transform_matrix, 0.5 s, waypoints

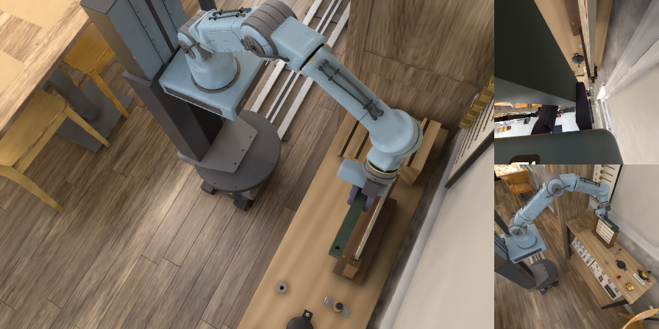R 668 -280 1118, 0 -55 -84, 100 -1 0, 25. Base. Camera 681 -572 2021, -30 27 -91, 87 47 -15
matrix: 0.007 1.000 -0.001 0.668 0.836 -0.007 -0.549 -0.280 -0.549 0.003 -0.836 1.118; gripper: 0.025
base: 0.000 0.000 0.000

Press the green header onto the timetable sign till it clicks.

matrix: -0.004 1.000 -0.004 0.710 0.834 0.001 -0.552 -0.279 -0.552 -0.005 -0.834 1.108; gripper: 0.000
